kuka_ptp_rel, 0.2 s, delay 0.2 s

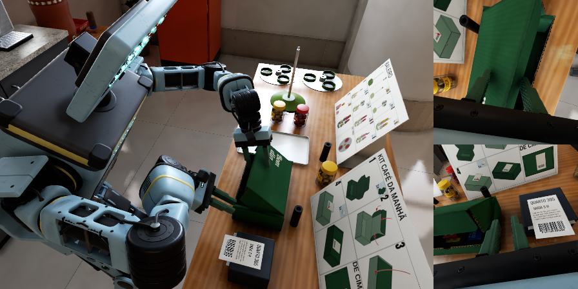R joints 132 22 -113 135 -148 97 123, 481 -74 149, 86 0 -51, -3 -100 -4, 20. L joints 106 37 -69 107 -105 83 -32, 550 106 144, 29 -29 -91, -94 9 -32, 51. Torso joints 380. Base. Camera 518 -577 856, -11 72 -68, 99 16 1

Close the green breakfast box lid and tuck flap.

R: PTP_REL {A1 -0.02, A2 0.00, A3 -0.01, A4 -0.06, A5 -0.01, A6 -0.05, A7 -0.03}
L: PTP_REL {A1 -2.11, A2 1.64, A3 -0.95, A4 3.62, A5 -5.67, A6 -2.78, A7 1.81}
L: GRIP(54.1)
